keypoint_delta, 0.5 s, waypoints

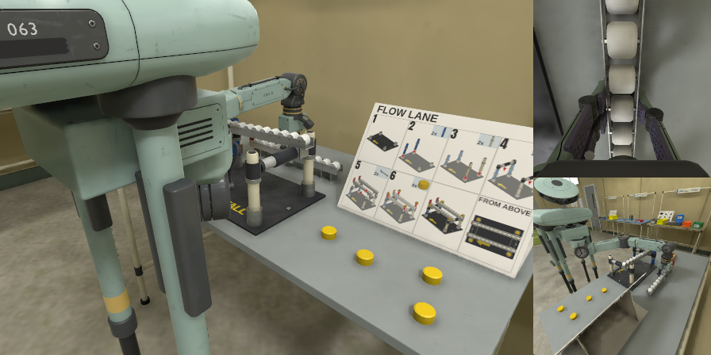R 79 446 1151, 0 100 0, 72 0 70, 33. Base. Camera 485, -1 42 91, 100 2 0

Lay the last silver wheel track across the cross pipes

R492309477525501521477500475
